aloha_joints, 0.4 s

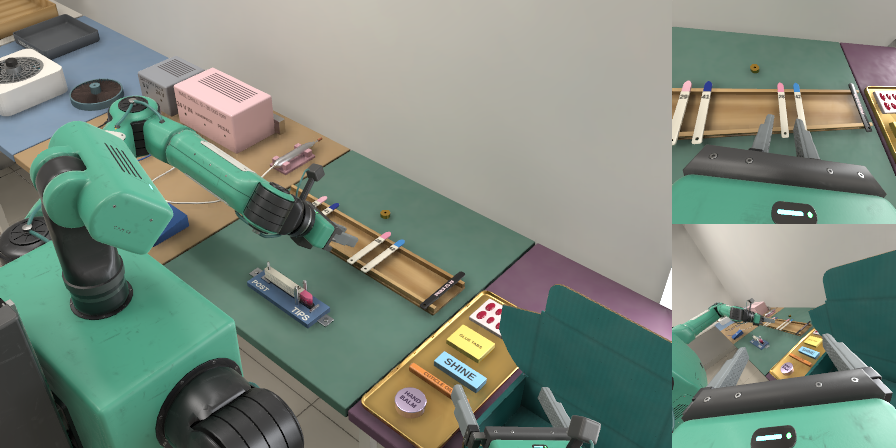R joints -7 41 65 127 -56 89 -14, 342 -440 241, 60 79 -14, 76 -61 -22, 110. L joints 91 36 -95 127 -140 78 86, 577 65 81, 73 -17 -66, -21 -98 2, 30. Torso joints 480. Base. Camera -228 -728 1030, 54 55 -63, 70 -72 -3
[1.587, 0.634, -1.649, 2.208, -2.445, 1.359, 1.494, 0.27, -0.120, 0.720, 1.130, 2.208, -0.970, 1.546, -0.253, 1.00, 0.480, 0.000, 0.000, 0.000]

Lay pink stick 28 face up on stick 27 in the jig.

[1.548, 0.502, -1.652, 2.073, -2.479, 1.516, 1.636, 0.27, -0.120, 0.720, 1.131, 2.210, -0.969, 1.546, -0.252, 1.00, 0.480, 0.000, 0.000, 0.000]
